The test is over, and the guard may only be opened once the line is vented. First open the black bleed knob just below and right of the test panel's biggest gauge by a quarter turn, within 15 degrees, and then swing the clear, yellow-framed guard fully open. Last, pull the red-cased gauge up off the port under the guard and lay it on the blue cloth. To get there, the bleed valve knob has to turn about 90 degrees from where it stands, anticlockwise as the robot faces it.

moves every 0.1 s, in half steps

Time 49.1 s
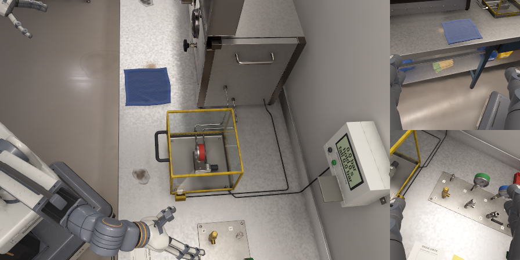C562 R511732295570569519547475415126t500425646i512574647m488574647e448700296 L364752499585551485482501402126t500575645i512426647m488426647e312725484

R500498500t500501500i500499500m500499500 L500498500t500499500i500501500m500501500
R497502507498492495500t500509500i500491500m500491500 L515502500501500498500t500491500i500509500m500509500
R492510518496482489500t500512500i500488500m500488500 L543510501501500494500t500488500i500512500m500512500
R488518527494472484500t500511500i500489500m500489500 L572516501502500490500t500489500i500511500m500511500
R484524537492462479500t500508499i500490499m500490499 L591518501504500486500t500492500i500511500m500511500
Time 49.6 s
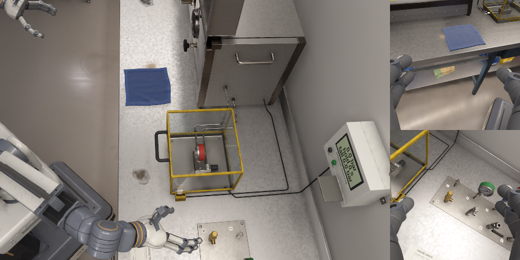C562 R509735300572563528557468425106t500438646i512561647m488561647e446704296 L375755500588546486482503402107t500563646i512439647m488439647e318728484

R481526542491456476500t500506500i500489500m500489500 L603522499502498486500t500493500i500504500m500504500
R480528546490452474500t500506500i500489500m500489500 L612524499503498484500t500494500i500504500m500504500
R478530549491452472500t500506500i500488500m500488500 L615524496505498485500t500498500i500500499m500500499
R478532549491452472500t500507500i500489500m500489500 L616522494505496485500t500493502i500511501m500511501
R478532549489452471500t500508500i500489500m500489500 L617520492505494483500t500501500i500503500m500503500
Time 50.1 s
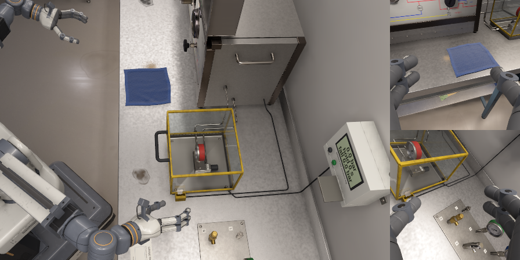C562 R504744314568548555572445459079t500447646i512544647m488544647e442718295 L407761499593534488485509402090t500554647i512447647m488447647e339739483

R476530549489452471500t500509500i500488500m500488500 L618518491505494483500t500498499i500504500m500504500
R476532550491452470500t500509500i500495500m500495500 L617512488505494483500t500480499i500515500m500515500
R475532552491452470500t500509500i500495500m500495500 L618508486505494483500t500499499i500498500m500498500
R473534551490452469500t500508500i500497500m500497500 L617506482506494485500
R473534551490452469500t500501500i500499500m500499500 L617506482506492485500t500510499
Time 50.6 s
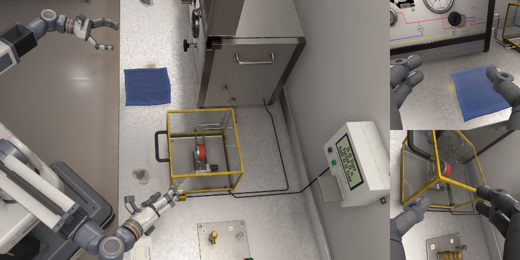C562 R497752327553537576565424492058t500459646i512535647m488535647e444731295 L436764496598521494490515402083t500550646i512450647m488450647e363748478

R472534553490452469500t500512498i500489498m500489498 L616504479507492484500
R470536552490454469500t500504500i500498500m500498500 L617502477507492484500
R473536551491456470500t500504500 L616502475506490485500
R476534549491458470500 L616502475506490485500
R480530541493464475500i500502500m500502500 L612500475507490488500
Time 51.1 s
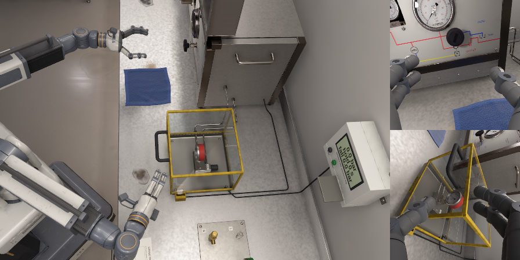C562 R490762342528533590537409522049t500465646i512532647m488532647e451741299 L468766490600508502500522402091t500554645i512447647m488447647e390756471

R485526533495472481500 L604500476507490490500
R491516520497482488500 L588498478504492491500
R495506507498492495500 L571498483503494493500
L542496488502496495500
L516496494
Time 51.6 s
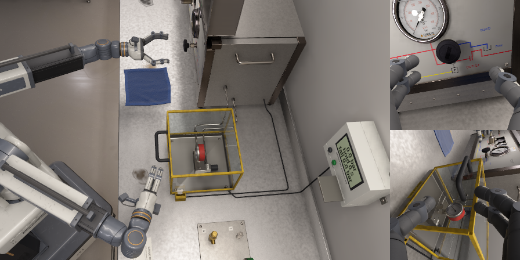C562 R487766347517533593524407528050t500466646i512533647m488533647e454744301 L491766485600500509509526404091t500554645i512447647m488447647e410760465

R497496501
L497498501
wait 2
L497496501
R498496499 L496494500
L496494500
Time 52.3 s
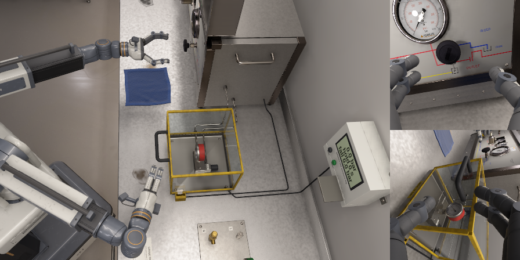C562 R487766347518533593524407528050t500466646i512533647m488533647e454744302 L491765485600500509509526404091t500554645i512447647m488447647e410760465

R497496501
R497496501
hold
L505496502t500492500i500504499m500504499
L529494513t500485500i500511500m500511500
L551492523t500487500i500511500m500511500
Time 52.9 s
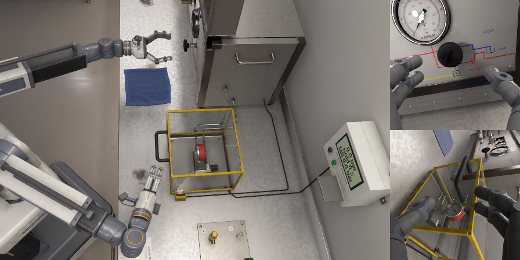C562 R487766347518533593524407528050t500466646i512533647m488533647e454744302 L495765487600500509508526404074t500544646i512453647m488453647e412760466

L561494520t500494500i500512500m500512500
L557494514t500498500i500512500m500512500
L547496508t500498500i500512500m500512500
L535498505t500493500i500512500m500512500
L523498502t500488500i500512500m500512500
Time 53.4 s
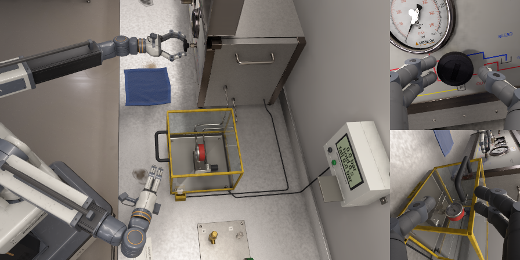C562 R487766347518533593524407528050t500466646i512533647m488533647e454744302 L509765490600500509508526404050t500537646i512470647m488470647e426760470

L511496500t500488500i500513500m500513500
L503496499t500488500i500503500m500500499
Lt500490497i500508497m500508497
Lt500473490i500521492m500522492
Lt500460480i500534485m500535486
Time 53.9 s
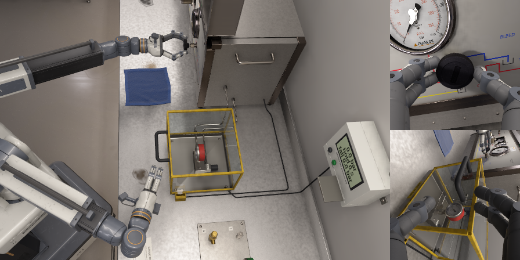C562 R487766347518533593524407528050t500466646i512533647m488533647e454744302 L509765490600500509509526404041t500531645i512473647m488472646e428760471

L500496500496500498500t500458478i500535485m500536485
L498496499487500499500t500458478i500536485m500537485
L498496499466500498500
L498496499443500495500i500536484m500537484
L498496499418500492500
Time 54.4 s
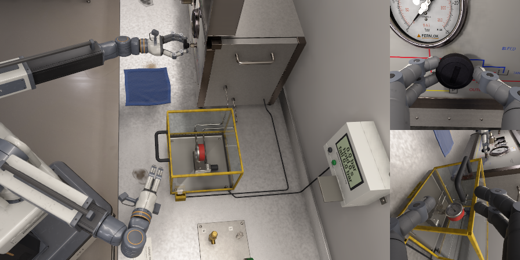C562 R487766347518533593524407528050t500466646i512533647m488533647e454744302 L510765490600500510510494401040t500530645i512474646m488473646e428760470

L498496499399502491500
L498496499393502490500
L498496499393500490500
L498496499396500489500
L498496499402500490500
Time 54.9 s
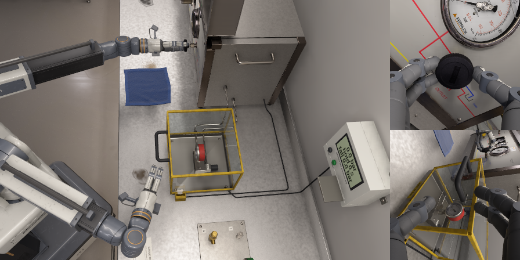C562 R487766347518533593524407528050t500466646i512533647m488533647e454744302 L510765490600500510505415448040t500529645i512474646m488473646e428760470

L499496497424502493500
L499496497450502495500
L499496497473500497500
hold
hold
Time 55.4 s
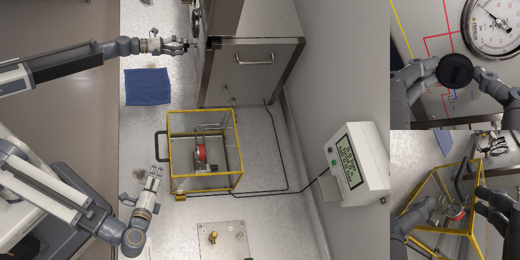C562 R487766347518533593524407528050t500466646i512533647m488533647e454744302 L510765490600501510503403477040t500529645i512474646m488473646e428760470

R502500529t500505500i500495500m500495500 L496496498t500469488i500527491m500527491
R507504558 L495496498t500491497i500508498m500508498
R509510565t500505500i500495500m500495500 L488496497t500501500i500499500m500499500
R509512559t500505500i500495500m500495500 L479496497t500502500i500498500m500498500
R507512549t500505500i500495500m500495500 L459496495t500503500i500498500m500497500
